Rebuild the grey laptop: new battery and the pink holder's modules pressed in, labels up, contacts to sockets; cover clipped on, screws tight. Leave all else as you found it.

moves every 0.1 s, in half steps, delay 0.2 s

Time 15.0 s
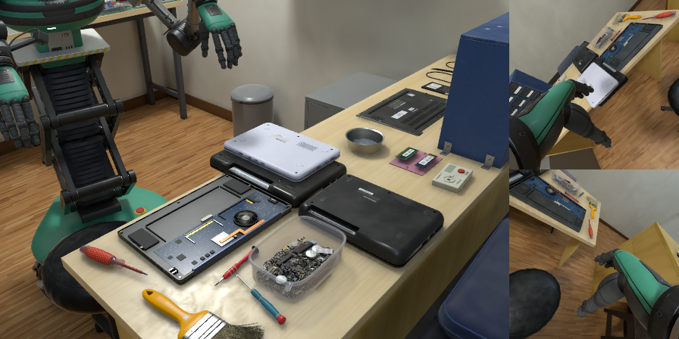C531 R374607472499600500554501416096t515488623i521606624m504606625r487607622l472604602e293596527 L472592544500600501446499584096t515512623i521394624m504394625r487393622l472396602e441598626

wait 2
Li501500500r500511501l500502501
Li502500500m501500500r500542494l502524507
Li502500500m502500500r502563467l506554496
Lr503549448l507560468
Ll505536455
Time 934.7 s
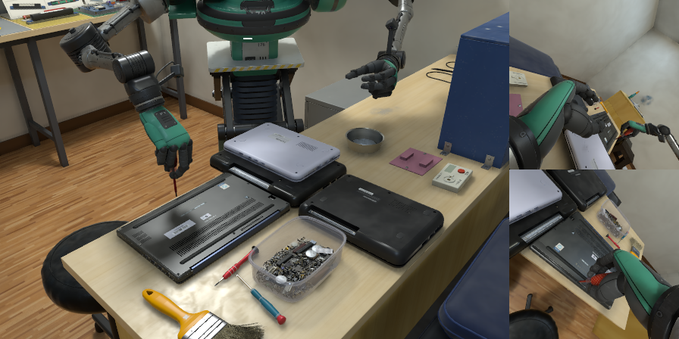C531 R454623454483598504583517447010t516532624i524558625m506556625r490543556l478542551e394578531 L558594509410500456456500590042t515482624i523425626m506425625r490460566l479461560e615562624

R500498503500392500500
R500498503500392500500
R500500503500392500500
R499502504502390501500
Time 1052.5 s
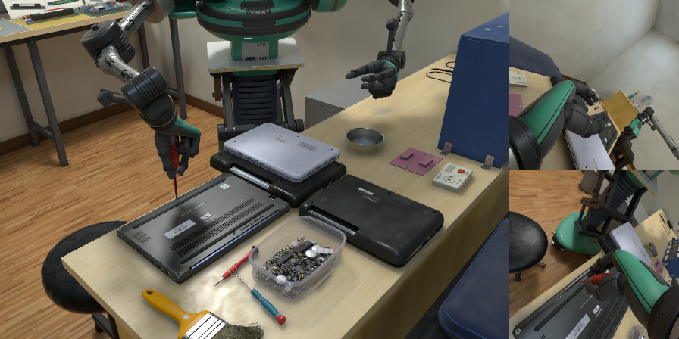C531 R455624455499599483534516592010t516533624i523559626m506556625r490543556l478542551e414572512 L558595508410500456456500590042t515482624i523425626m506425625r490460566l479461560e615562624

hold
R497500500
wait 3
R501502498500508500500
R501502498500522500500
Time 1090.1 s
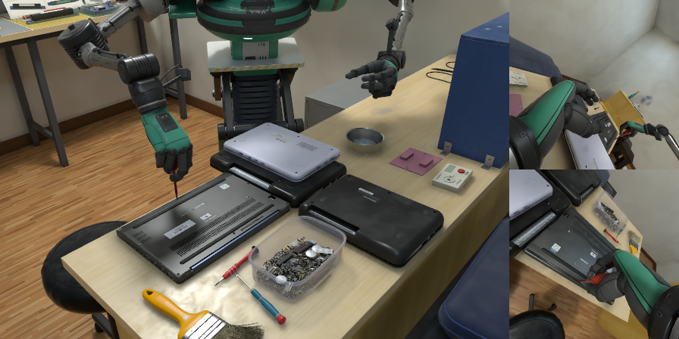C531 R454625454483598509569519430009t516533624i524558625m506556625r490543556l478542551e393576530 L558594509410500456456500590042t515482624i523425626m506425625r490460566l479461560e615562624

hold
R499514502500510500500
R497514500500522500500
R497514500503526500500
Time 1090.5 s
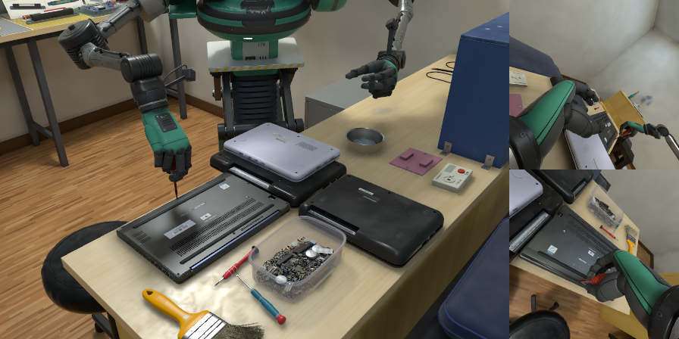C531 R454625454483598510564519425009t516533624i524558625m506556625r490543556l478542551e393577531 L558594509410500456456500590042t515482624i523425626m506425625r490460566l479461560e615562624

R497514500503524500500
R499514502502516501500
hold
hold
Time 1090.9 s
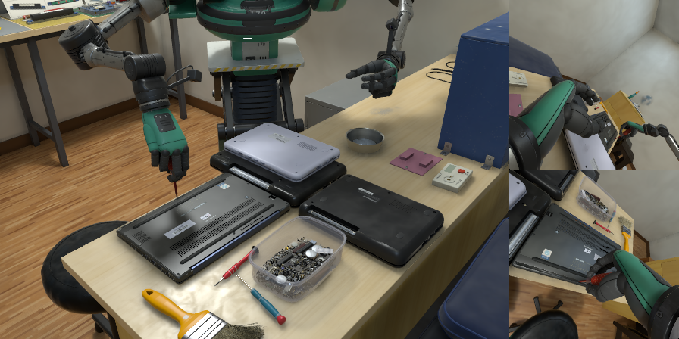C531 R454625453485598513551519416009t516533624i524558625m506556625r490543556l478542551e393577531 L558594509410500456456500590042t515482624i523425626m506425625r490460566l479461560e615562624

hold
R497514500501510498500
R496514502501522498500
R496514502502526501500
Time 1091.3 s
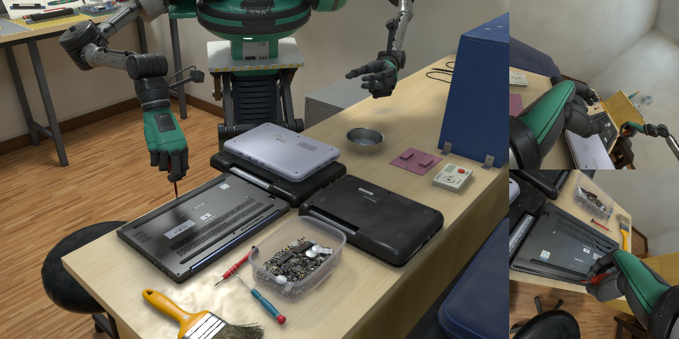C531 R454625453485598513549519415009t516533624i524558625m506556625r490543556l478542551e393577531 L558594509410500456456500590042t515482624i523425626m506425625r490460566l479461560e615562624

R499514502502524501500
R499514502502516501500
hold
Ri497488495m500497499
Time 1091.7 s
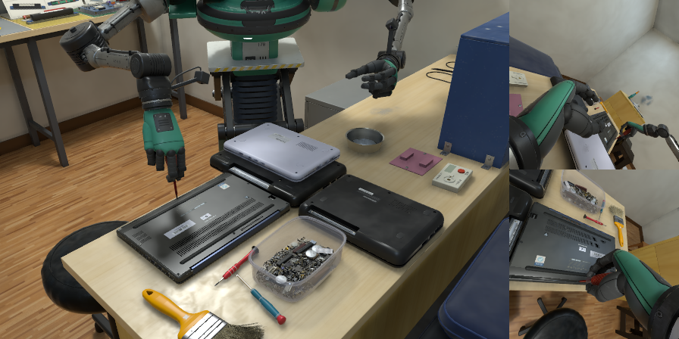C531 R454625453488598515534518408009t516533624i524558625m506556625r490543556l478542551e394578531 L558594509410500456456500590042t515482624i523425626m506425625r490460566l479461560e615562624

hold
R499514502502502501500
R497514503502512501500
R496514502503520500500e501500498
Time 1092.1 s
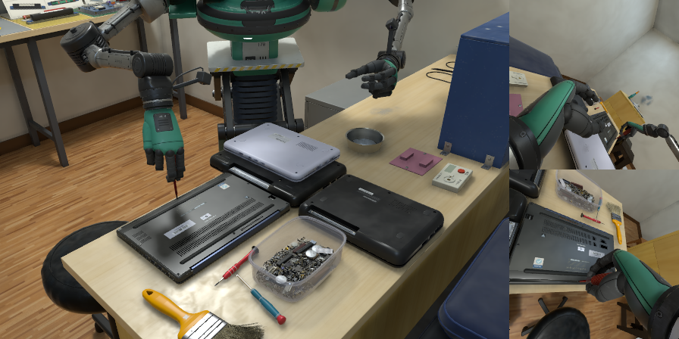C531 R454625453488598515532518407009t516533624i523558625m506556625r490543556l478542551e394578531 L558594509410500456456500590042t515482624i523425626m506425625r490460566l479461560e615562624

R496514502503524500500
R496514502502524501500
R497514503502516501500
hold
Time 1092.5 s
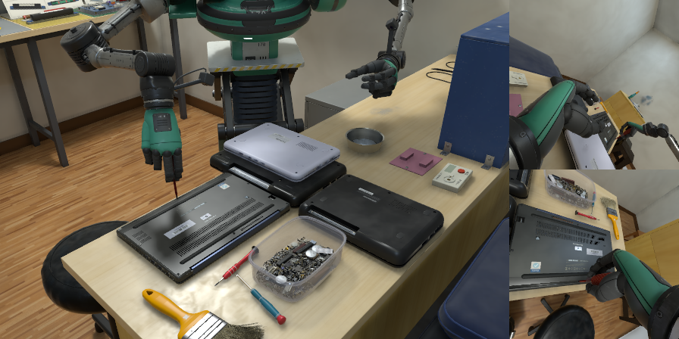C531 R454625453490598517520519404009t516533624i523559625m506556625r490543556l478542551e394578530 L558594509410500456456500590042t515482624i523425626m506425625r490460566l479461560e615562624

R499514502502502501500
hold
hold
R497514503502510501500
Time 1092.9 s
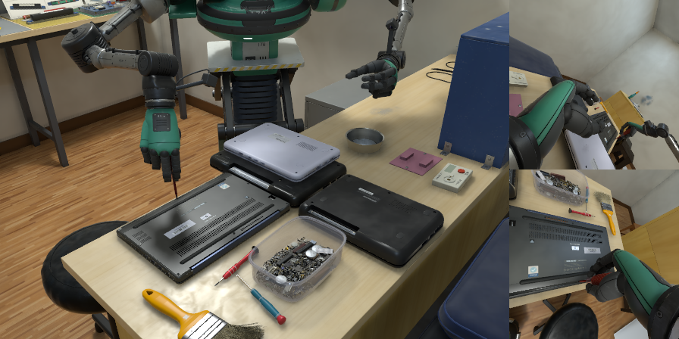C531 R454625453492598517513518403009t516533624i523558625m506556625r490543556l478542551e395578530 L558594509410500456456500590042t515482624i523425626m506425625r490460566l479461560e615562624

R497514503502522501500
R497514503502526501500
R497514503502524501500
R499514502502516501500
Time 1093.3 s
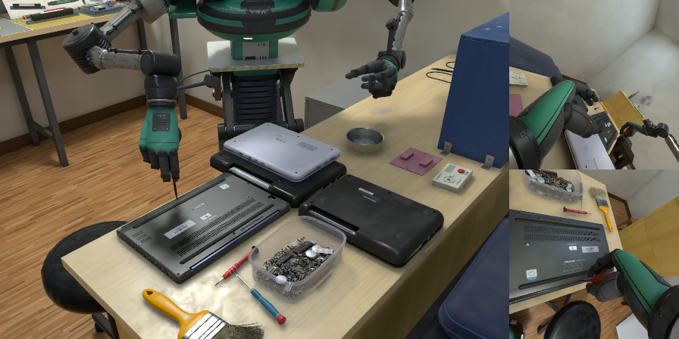C531 R454624454493598518503518402009t516533624i523558625m506556625r490543556l478542551e396579529 L558594509410500456456500590042t515482624i523425626m506425625r490460566l479461560e615562624

R500514503
hold
hold
hold
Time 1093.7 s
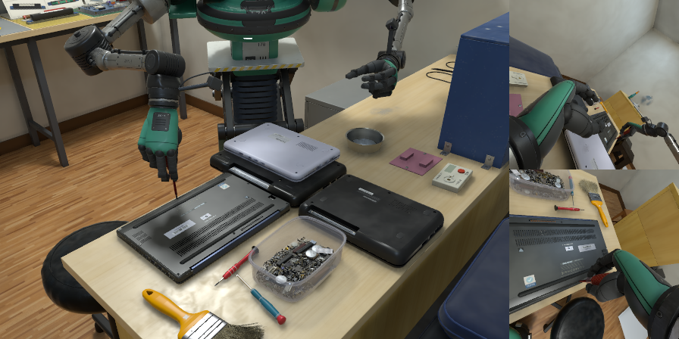C531 R454624454495598518494518402009t515533624i523558625m506556625r490543556l478542551e397580529 L558594509410500456456500590042t515482624i523425626m506425625r490460566l479461560e615562624

hold
hold
R499514502503510500500
R497514503503522500500
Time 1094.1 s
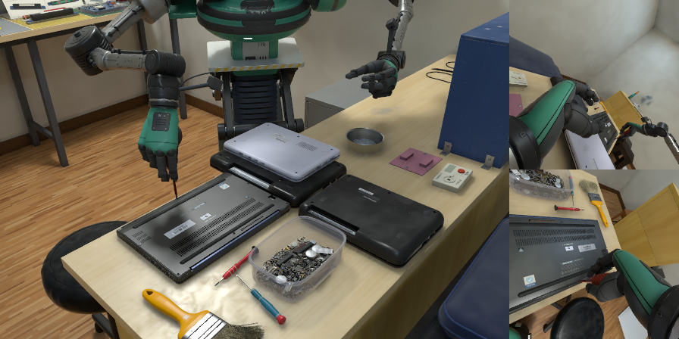C531 R454624454494598518494518402009t516533624i523558625m506556625r490543556l478542551e397580529 L558594509410500456456500590042t515482624i523425626m506425625r490460566l479461560e615562624

R497514503503526500500
R499514504502526501500
R500514503502516501500
hold
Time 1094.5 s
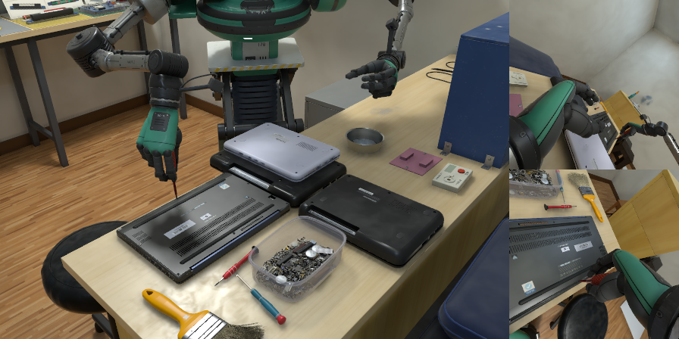C531 R453625454498598519480519404009t515533624i523558625m506556625r490543556l478542551e398581528 L558594509410500456456500590042t515482624i523425626m506425625r490460566l479461560e615562624

hold
hold
hold
R500512503503492500500
